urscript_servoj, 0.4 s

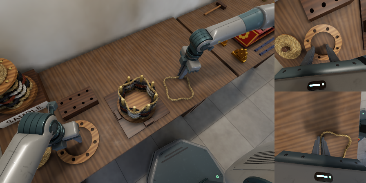R joints 89 27 -105 108 -96 75 6, 551 -91 16, 0 0 -100, -97 25 0, 6. L joints 105 83 -119 112 86 -76 23, 458 531 44, 0 0 -100, -12 -99 0, 50. Torso joints 666. Base. Camera 267 362 701, 39 -24 -89, -45 -89 5
servoj([1.5552, 0.4776, -1.8413, 1.8784, -1.6739, 1.3061, 0.0963]) # right
rq_move(242) # right
servoj([1.8293, 1.4453, -2.0723, 1.9621, 1.4977, -1.3309, 0.3957]) # left
rq_move(156) # left
set_torso([0.666])
set_base([0.000, 0.000, 0.0000])

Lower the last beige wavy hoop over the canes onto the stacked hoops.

servoj([1.6454, 0.4794, -1.7798, 1.9061, -1.5672, 1.3825, 0.1037]) # right
rq_move(254) # right
servoj([1.8283, 1.4456, -2.0729, 1.9621, 1.4969, -1.3292, 0.3954]) # left
set_base([0.000, 0.000, -0.0001])
